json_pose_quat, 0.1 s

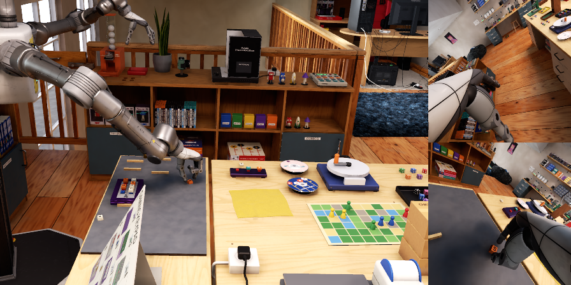R 645 -487 37, 6 2 -100, 98 20 7, 11, tips 15 31 134, 16 70 136, 7 47 80, -11 43 71. L 618 213 439, 0 0 -100, -100 0 0, 104, tips 9 10 133, 25 -112 135, 6 -113 135, -11 -113 131. Base. Camera 142 -1939 804, 35 86 -37, 93 -37 4
{"right": {"position": [0.645, -0.487, 0.037], "rotation": [0.020, 0.633, 0.774, 0.027], "gripper": 0.011, "thumb": [0.015, 0.031, 0.134], "index": [0.016, 0.070, 0.136], "middle": [0.007, 0.047, 0.080], "ring": [-0.011, 0.043, 0.071]}, "left": {"position": [0.618, 0.213, 0.439], "rotation": [0.000, 0.707, -0.707, -0.001], "gripper": 0.104, "thumb": [0.009, 0.010, 0.133], "index": [0.025, -0.112, 0.135], "middle": [0.006, -0.113, 0.135], "ring": [-0.011, -0.113, 0.131]}, "base": [0.000, 0.000, 0.000]}

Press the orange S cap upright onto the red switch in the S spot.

{"right": {"position": [0.645, -0.486, 0.027], "rotation": [0.021, 0.633, 0.774, 0.027], "gripper": 0.006, "thumb": [0.016, 0.034, 0.134], "index": [0.017, 0.064, 0.136]}}
